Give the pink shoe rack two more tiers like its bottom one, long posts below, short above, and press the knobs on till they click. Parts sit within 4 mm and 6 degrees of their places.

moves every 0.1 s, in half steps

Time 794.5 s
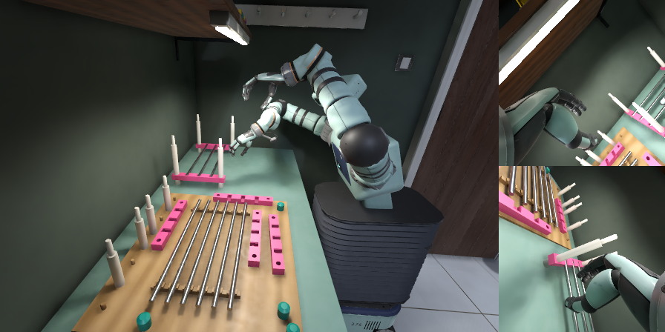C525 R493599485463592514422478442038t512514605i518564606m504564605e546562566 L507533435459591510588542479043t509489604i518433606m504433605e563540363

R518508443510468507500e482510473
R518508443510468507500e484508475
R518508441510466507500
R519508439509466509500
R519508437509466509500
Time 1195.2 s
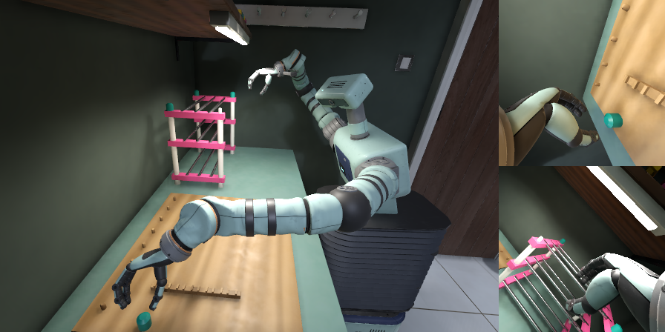C525 R509533509458590495410457489040t510511605i517565606m504562607e578537574 L452610323488586451599510493038t513486604i517436605m504435605e554569347

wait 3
R504496502
R504496504
hold
R502498502
hold
L504500502
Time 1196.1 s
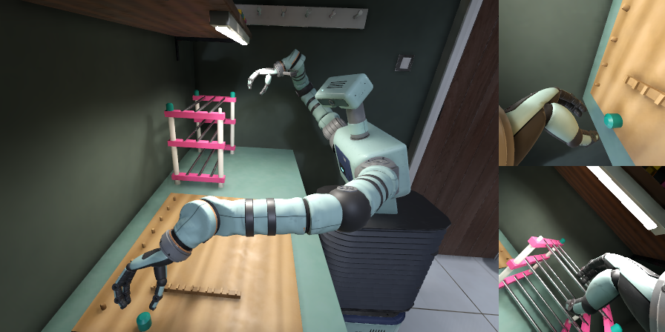C525 R509533509458590495410457489040t510511605i517565606m504562607e578537575 L452610323488586451599510493038t513486604i517436605m504435605e554569347

L504512502
L504526502
L504538502500500502500
L502542502
L502536502
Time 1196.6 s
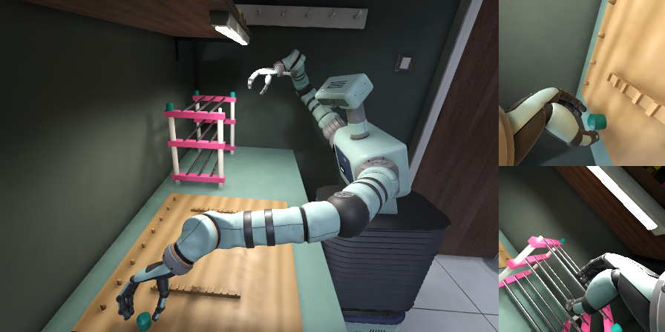C525 R509533509458590495410457489040t510511605i517565606m504562607e578537575 L452619323487586451599511493038t513486604i517436605m504435605e554572347

L504524502
L504508502
hold
L504496500
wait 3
Lt500493500i501503501m499503501
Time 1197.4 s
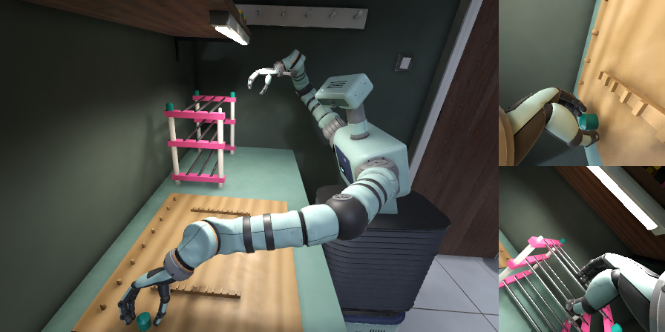C525 R509533509458590495410457489040t510511605i517565606m504562607e578537575 L452622323487586451599511493038t513486604i517436605m504435605e553574346

hold
hold
Lt501493500i501503501m500503501
Lt501494500m500503501
Lt501495500i500503501
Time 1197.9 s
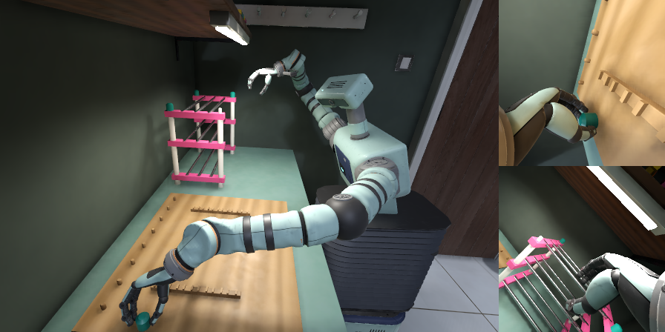C525 R509533509458590495410457489040t510511605i517565606m504562607e578537575 L452622323487586451599511493025t513477605i519439607m503439607e553574346

Lm500504500
Li499504500m500504500
Lt500497500i499505500m500504500
Lt500495499i499506499m500504499
Li500506499m500505499
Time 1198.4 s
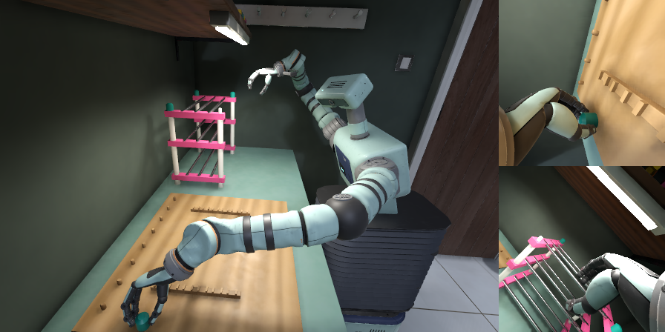C525 R509533509458590495410457489040t510511605i517565606m504562607e578537575 L452622323487586451599511493020t514475605i518442607m503443607e553574346

hold
L504494502t500494499
L504480502m501503499
L504464504t499493498
L505450514500502500500
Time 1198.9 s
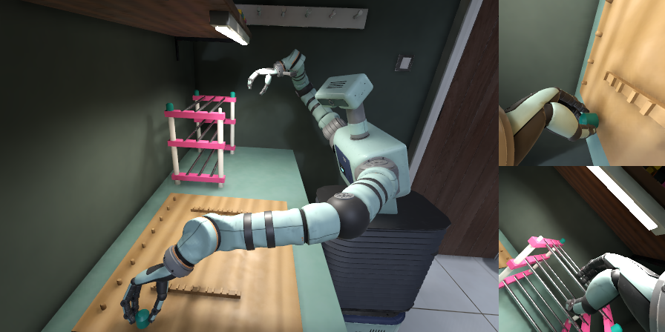C525 R509533509458590495410457489040t510511605i517565606m504562607e578537575 L452619323488586451599511493019t513476605i519443607m503444607e554573346

L508440533500506500500e504476500
L514442559500508500500e508468499
L518448582500510500500
L519448590500512500500
L519448592500512500500
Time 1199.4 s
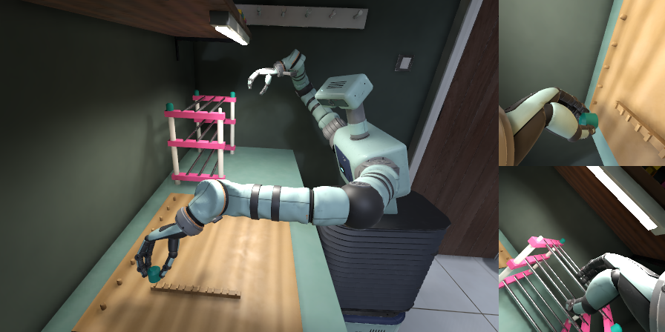C525 R509533509458590495410457489040t510511605i517565606m504562607e578537575 L454606337484586451598511486019t512476605i519443607m503444607e558565345

L519444590500514500500
L519444592502516500500
L517444590502516500500
L518444588500518498500
L519444590500518498500e487478519
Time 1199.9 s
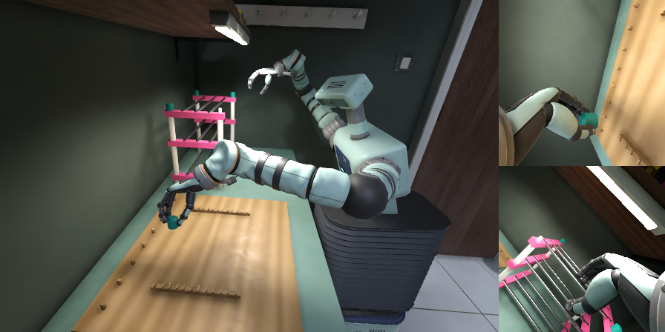C525 R509533509458590495410457489040t510511605i517565606m504562607e578537575 L459590365476586455595511471019t512476605i519443607m503444607e558560346

L519444590500518500500e486476521
Re500498498 L520444588500518500500
L518444588502518500500
L518444588502520500500
L520448588500520500500
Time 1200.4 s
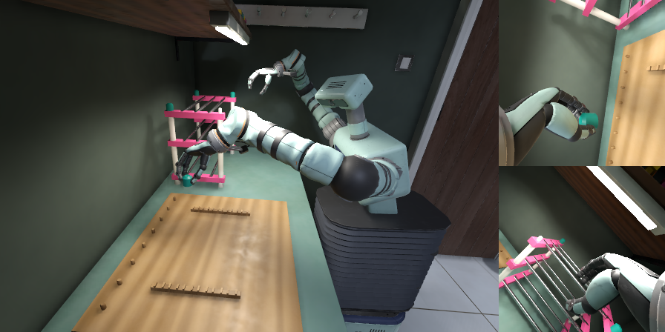C525 R509533509458590495410457489040t510511605i517565606m504562607e578537575 L463575390468586460588511454019t512476605i519443607m503444607e555553352

L520448588500520500500
L520448588500520500500
L519448590500518500500
L519448590500518500500
L519450590502518500500
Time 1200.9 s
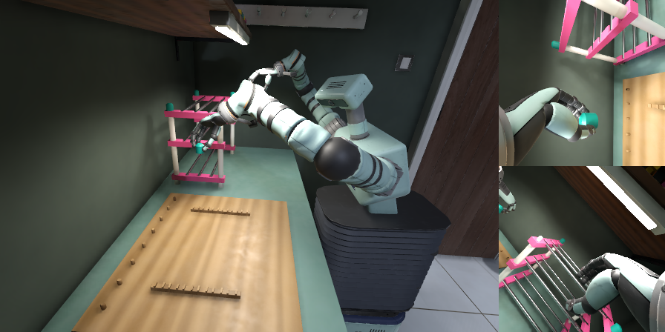C525 R509533509458590495410457489040t510511605i517565606m504562607e578537575 L468562415462586466578510439019t512476605i519443607m503444607e549547362

L519450590502518500500e480474553
L519452590500518500500e482472559
L519452590500516500500
L519452590500516500500
L519454590500514500500
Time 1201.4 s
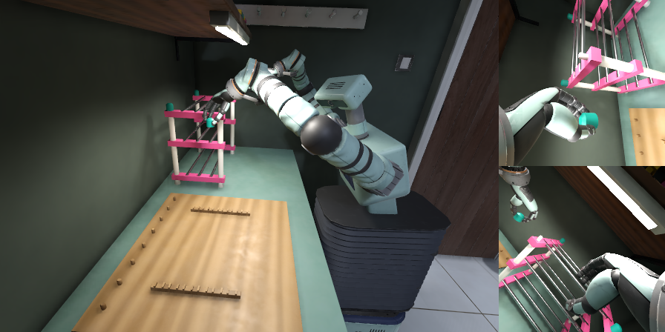C525 R509533509458590495410457489040t510511605i517565606m504562607e578537574 L472549441457586473567510427019t512476605i519443607m503444607e544539378

L519456592502512502500
L519458590502512502500
L518466578500510500500
L513474563500508500500
L511484547502506502500
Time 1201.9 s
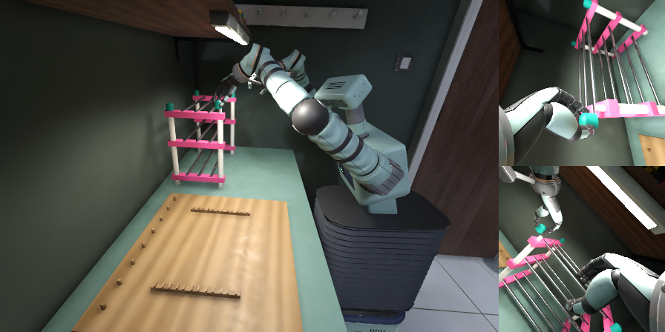C525 R509533510458590495410457489040t510511605i517565606m504562607e578537574 L476539464455586477560510420019t512476605i519443607m503444607e542534398

L508494529
L505498512
hold
hold
hold
hold
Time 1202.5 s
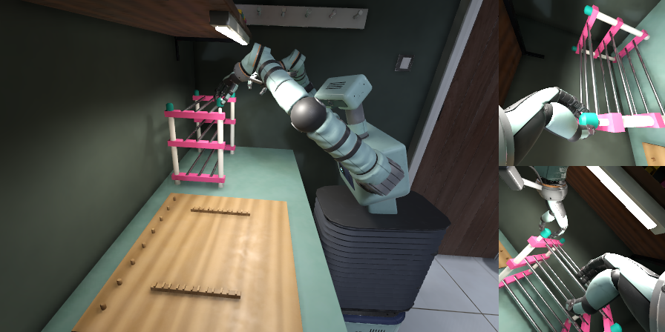C525 R509533510458590494410457489040t510511605i517565606m504562607e578537574 L476539468454586478559511420019t512476605i519443607m503444607e542534401

hold
hold
L504498494
hold
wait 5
L502498496500500502500
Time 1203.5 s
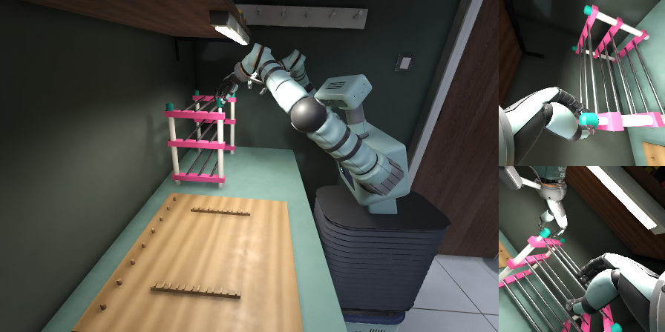C525 R509533510458590494410457489040t510511605i517565606m504562607e578537574 L477539468454586478559511420019t512476605i519443607m503444607e542534400

L502500496502500504500
L502500496506500506500
L502502494505502508500e497504482
L502502494506502506500
hold
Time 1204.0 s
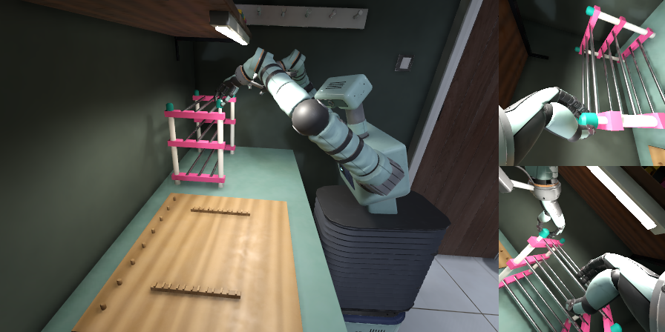C525 R509533509458590494410457489040t510511605i517565606m504562607e578537574 L476540467449584482557517420019t512476605i519443607m503444607e542534396

L502502498
L502504500
L502508498
L502510498
L502510496
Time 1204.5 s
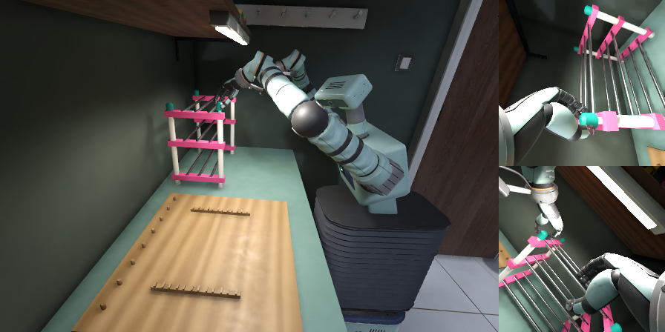C525 R509533510458590494410457489040t510511605i517565606m504562607e578537574 L476542467449584482557517420019t512476605i519444607m503444607e542535395

L502512498
L502508498
L504504498
L504500498
hold
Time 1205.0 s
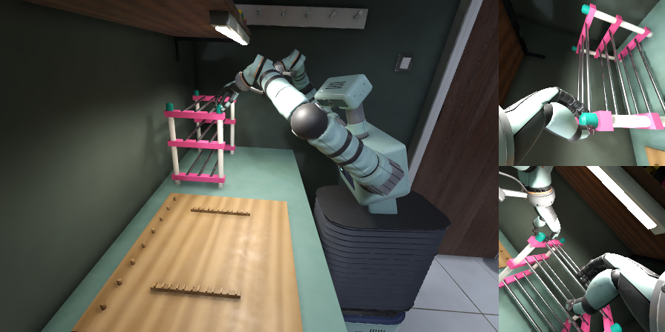C525 R509533510458590494410457489040t510511605i517565606m504562607e578537574 L476545467449584482557517420019t512476605i519444607m503444607e541536394

hold
Lt500499500i500502500m500502500
Lt500499500i500501500m500501500
Lt500501500i500499500m500499500
Lt500501500i500498500m500498500
Lt500502500i500497500m500497500
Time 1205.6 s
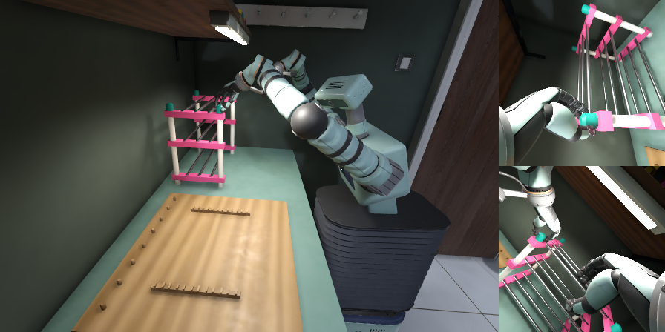C525 R509533510458590494410457489040t510511605i517565606m504562607e578537574 L476545467449584482557517420022t512477605i519442607m503443608e541536394

Lt500503500i500497500m500497500
Lt500507499i499492498m500494498
Lt500505499i499495498m500496498
Li499498498m500498498
hold
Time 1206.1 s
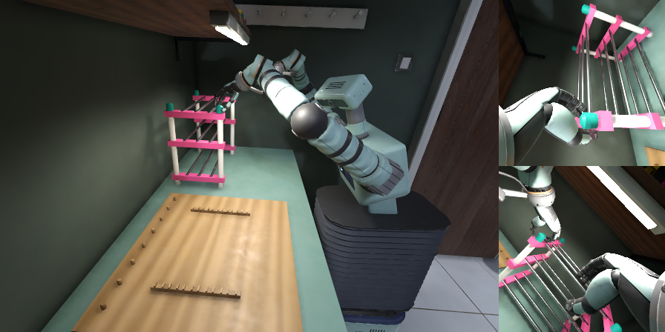C525 R509533510458590495410457489040t510511605i517565606m504562607e578537574 L476545467449584482557517420034t512483604i518436606m503437606e541536394

L502496498i500502500
Lm500501500
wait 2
L502490498
L504480498
L504472498
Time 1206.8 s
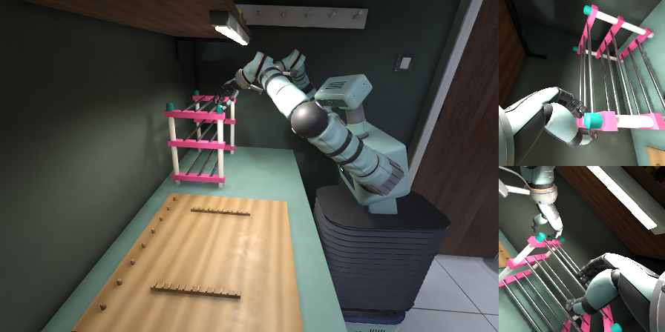C525 R509533510458590495410457489040t510511605i517565606m504562607e578537574 L476542467449584482557517420032t512483604i518438605m503438605e541536394

L502468498
L502474498
hold
hold
hold
